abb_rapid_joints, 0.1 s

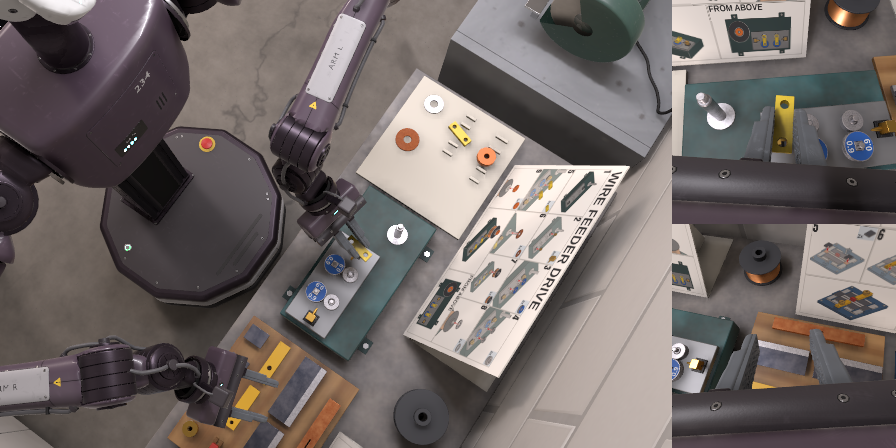R joints 60 77 -54 124 -56 -21 -71, 543 -251 218, 69 21 -70, 30 -96 0, 47. L joints 99 34 -106 120 -63 -41 -20, 519 58 148, 68 -12 -73, -18 -98 0, 17. Torso joints 725. Base. Camera 633 -167 1401, -13 18 -97, 82 57 0
T_ROB_R: MoveAbsJ [60.3,77.4,-54.0,124.2,-56.4,-20.7,-71.1], vmax, fine, tool0;
T_ROB_R: g_MoveTo 46.8;
T_ROB_L: MoveAbsJ [98.9,34.0,-106.3,120.0,-62.5,-41.0,-20.5], vmax, fine, tool0;
T_ROB_L: g_MoveTo 16.8;
Set_torso [724.8];
Set_base [0.0,0.0,0.0];

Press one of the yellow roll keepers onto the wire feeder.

T_ROB_R: MoveAbsJ [60.3,77.6,-53.9,124.3,-56.4,-20.5,-71.1], vmax, fine, tool0;
T_ROB_L: MoveAbsJ [97.1,20.9,-107.1,113.8,-73.1,-43.2,-1.2], vmax, fine, tool0;
T_ROB_L: g_MoveTo 7.3;
Set_base [0.0,0.1,0.0];
